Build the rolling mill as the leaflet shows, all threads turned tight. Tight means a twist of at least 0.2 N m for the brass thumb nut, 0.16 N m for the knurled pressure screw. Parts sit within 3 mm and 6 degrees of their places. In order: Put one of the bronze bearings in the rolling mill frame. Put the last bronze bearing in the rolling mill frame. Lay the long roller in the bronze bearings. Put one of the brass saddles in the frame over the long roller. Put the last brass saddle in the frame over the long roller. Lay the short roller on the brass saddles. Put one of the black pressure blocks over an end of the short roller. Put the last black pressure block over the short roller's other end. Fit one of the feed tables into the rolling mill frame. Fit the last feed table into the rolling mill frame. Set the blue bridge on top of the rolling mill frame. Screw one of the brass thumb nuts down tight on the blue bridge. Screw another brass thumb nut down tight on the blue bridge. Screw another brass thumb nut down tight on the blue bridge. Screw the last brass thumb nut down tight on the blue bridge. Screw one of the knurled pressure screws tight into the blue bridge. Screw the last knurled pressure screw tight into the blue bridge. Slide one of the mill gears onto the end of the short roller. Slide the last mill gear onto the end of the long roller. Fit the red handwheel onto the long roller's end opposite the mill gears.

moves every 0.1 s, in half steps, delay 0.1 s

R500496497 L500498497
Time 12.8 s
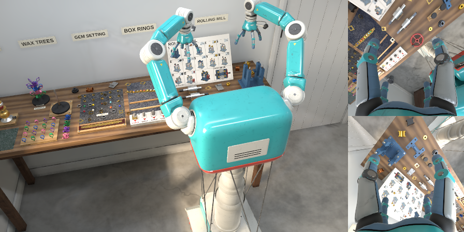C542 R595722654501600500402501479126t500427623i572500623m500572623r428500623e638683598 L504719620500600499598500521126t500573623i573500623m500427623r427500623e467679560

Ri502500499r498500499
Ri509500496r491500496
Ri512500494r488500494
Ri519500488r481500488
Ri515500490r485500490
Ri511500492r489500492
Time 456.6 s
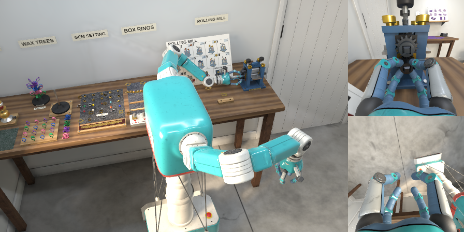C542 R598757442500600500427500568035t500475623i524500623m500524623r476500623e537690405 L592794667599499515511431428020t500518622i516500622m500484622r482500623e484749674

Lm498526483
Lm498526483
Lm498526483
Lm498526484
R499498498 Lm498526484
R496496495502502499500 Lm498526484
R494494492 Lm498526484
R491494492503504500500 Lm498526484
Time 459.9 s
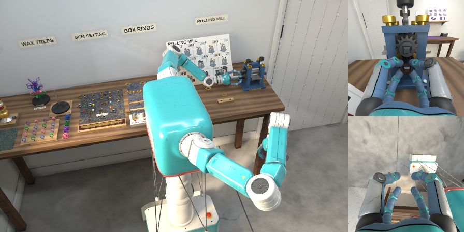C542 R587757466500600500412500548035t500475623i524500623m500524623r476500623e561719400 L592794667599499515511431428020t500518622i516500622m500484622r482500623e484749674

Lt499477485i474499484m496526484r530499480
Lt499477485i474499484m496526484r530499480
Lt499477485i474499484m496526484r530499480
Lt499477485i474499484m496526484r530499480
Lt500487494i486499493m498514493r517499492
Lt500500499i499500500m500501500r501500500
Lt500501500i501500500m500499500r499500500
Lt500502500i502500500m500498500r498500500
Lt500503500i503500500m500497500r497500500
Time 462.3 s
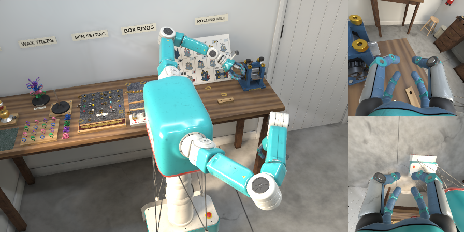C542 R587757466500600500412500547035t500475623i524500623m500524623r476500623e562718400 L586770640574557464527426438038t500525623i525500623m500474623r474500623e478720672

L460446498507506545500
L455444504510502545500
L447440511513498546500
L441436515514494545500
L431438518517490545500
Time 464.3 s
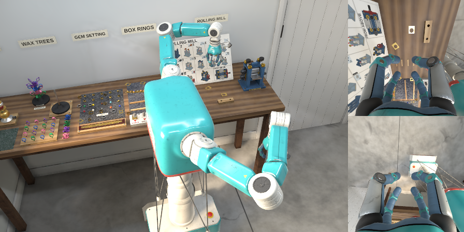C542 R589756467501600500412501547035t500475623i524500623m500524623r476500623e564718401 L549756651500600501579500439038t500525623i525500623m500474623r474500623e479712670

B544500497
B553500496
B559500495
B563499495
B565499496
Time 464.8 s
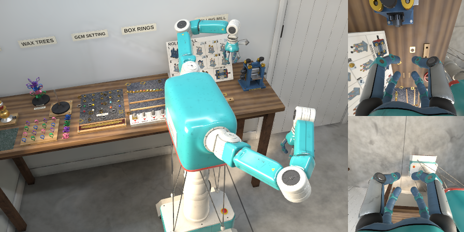C542 R616757473500600500412500548035t500475623i524500623m500524623r476500623e587718406 L577756658500600501579500439038t500525623i525500623m500474623r474500623e504712677

B564499498
B561499499
B556499500
B548499501
B538499502
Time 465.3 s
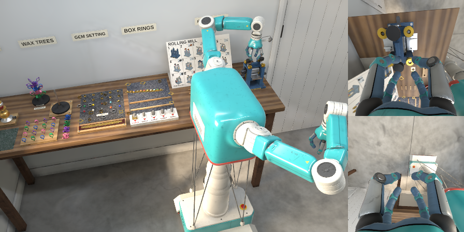C542 R647757479500600500413500549035t500475623i524500623m500524623r476500623e617718413 L611756664500600500578500437038t500525623i525500623m500474623r474500623e539712685

B527499502
B515499503
hold
R494496499 L494496499 B501499506
B500499510
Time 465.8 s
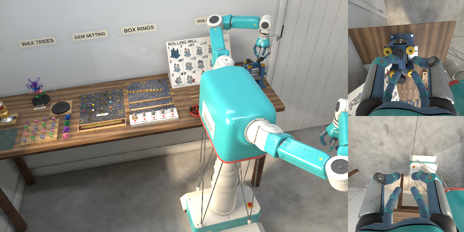C542 R656757481500600500413500549035t500475623i524500623m500524623r476500623e630718416 L619756667500600500578500438038t500525623i525500623m500474623r474500623e550712687

B500499516
B500500522
B500501527
R498498501 B500501531
L498498501 B501502536
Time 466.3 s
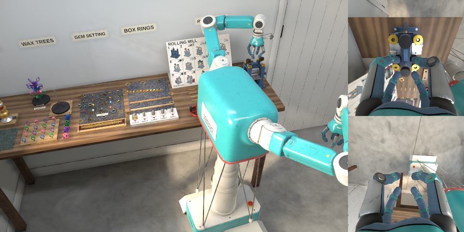C542 R661756488500600500409500542035t500475623i524500623m500524623r476500623e638718420 L610756670500600501583500444038t500525623i525500623m500474623r474500623e542712686

B501503542
L498498501 B501504547
B502505551
B502507555
B502508559
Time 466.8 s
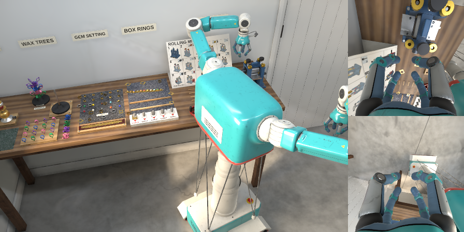C542 R670757505500600500404500526035t500475623i524500623m500524623r476500623e658719433 L589756676500600501591500458038t500525623i525500623m500474623r474500623e520712680

B502509562
B502511564
R500498503 B503513567
B504515572
L498498501 B505517574
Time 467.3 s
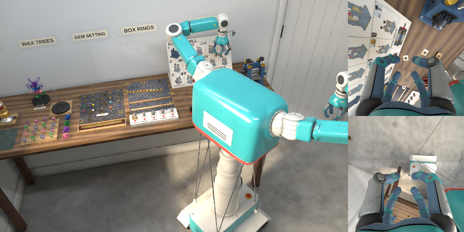C542 R677757532500600500400500502035t500475623i524500623m500524623r476500623e683719458 L557756677500600501598500482038t500525623i525500623m500474623r474500623e490712665

B506518574
B506520572
B505522570
B505524572
B505526575
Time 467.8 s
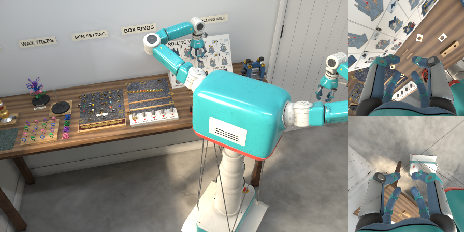C542 R678757568500600500404500472035t500475623i524500623m500524623r476500623e706719499 L519756670500600500599500512038t500525623i525500623m500474623r474500623e460712638

B505529572
B505531569
B505533567
B504535565
B503538565
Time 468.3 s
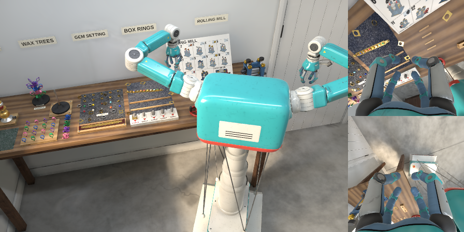C542 R668757606500600500419500442035t500475623i524500623m500524623r476500623e716719550 L484756651500600500590500544038t500525623i525500623m500474623r474500623e438712601

L499498498 B503540564
B503543562
B502544561
B502546560
B502549557
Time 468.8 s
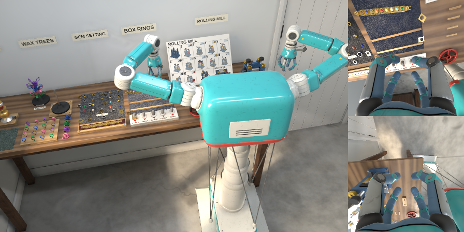C542 R647757638500600500440500420035t500475623i524500623m500524623r476500623e710719599 L458756624500600500572500569038t500525623i525500623m500474623r474500623e430712562

L498498501 B501551554
R499498498 B500553551
B500555547
B500558543
B502560540
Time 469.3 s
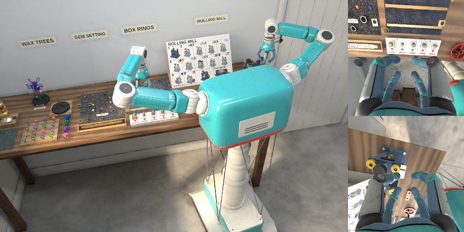C542 R623757658500600500463500407035t500475623i524500623m500524623r476500623e693719639 L444756597499600500552500586038t500525623i525500623m500474623r474500623e433712528

L503498500 B503561548
B505562550
B508564540
B509564528
B508565520
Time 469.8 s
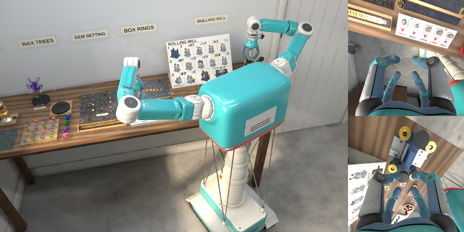C542 R601757668500600500482500402035t500475623i524500623m500524623r476500623e674719663 L438756572500600500534500594038t500525623i525500623m500474623r474500623e441712503

B507566512
B507567507
L500498503 B506568502
B505569497
R503496498 B504569496
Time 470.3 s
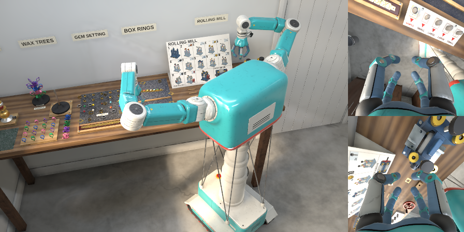C542 R589757673500600500492500400035t500475623i524500623m500524623r476500623e660719677 L437756563500600500524500597038t500525623i525500623m500474623r474500623e447712491

B504569497
hold
hold
hold
hold
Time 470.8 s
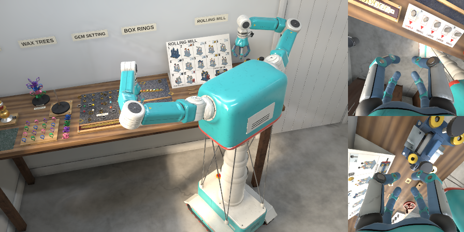C542 R591757673500600500490500401035t500475623i524500623m500524623r476500623e661719676 L436756566500600500526500596038t500525623i525500623m500474623r474500623e446712493

hold
L499498498
hold
hold
hold
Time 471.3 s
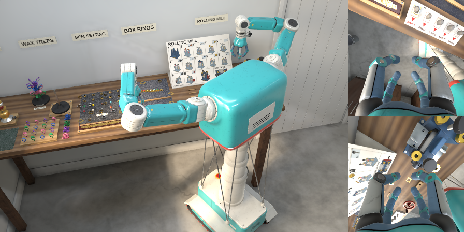C542 R588757674500600500493500400035t500475623i524500623m500524623r476500623e659719679 L436756561500600500523500597038t500525623i525500623m500474623r474500623e448712490

hold
R484492479t500499500i502500501m500502500r498500501 L502496496 B500499510
R456492463500498500500 L500498487500498500500
R428502447500496500500i501500500m500501500 L495502484500496500500
R438514429500498500500r499500500 L504498499500500500500
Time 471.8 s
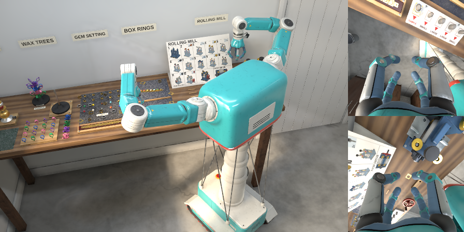C542 R581756668500600500494500400038t500475623i526500624m500526623r475500623e653719681 L436756559500600500522500598038t500525623i525500623m500474623r474500623e449712488

R442528426500490500500 L504494518500502500500
R440534425499478498500 L499498518500504500500
R435534424500464500500
R435534424498452501500
R434536425498444501500
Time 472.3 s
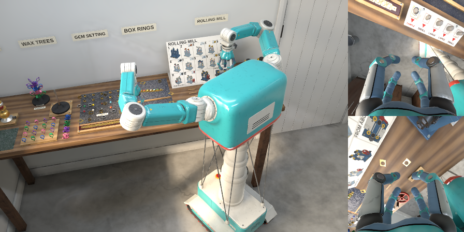C542 R564765649501600501514501401038t500474623i525500623m500526623r474500623e626724688 L436756562499600500524501597038t500525623i525500623m500474623r474500623e447712491

R431540427498440501500
R431542427500438503500 L500498497
R434542428500440503500
R436542428500444503500
R435544429500448500500 L502498496
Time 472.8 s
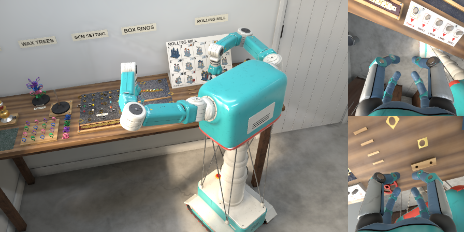C542 R545776629500600500565500424038t500474623i525500623m500526623r474500623e595733684 L436756562499600500524500597038t500525623i525500623m500474623r474500623e447712491

R433546430500460500500
R436548431498472501500
R437552432500486503500
R441554437 L502496499500498500500
R456548450
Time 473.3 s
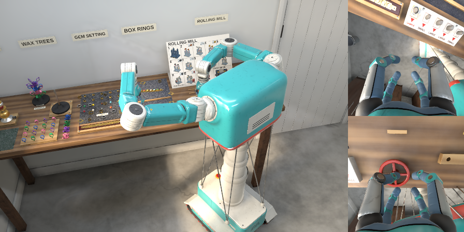C542 R527790611500600500583500445038t500474623i525500623m500526623r474500623e571741671 L436756562499600500524500597038t500525623i525500623m500474623r474500623e447712491

R474540470
R489522486
hold
R500498500
hold
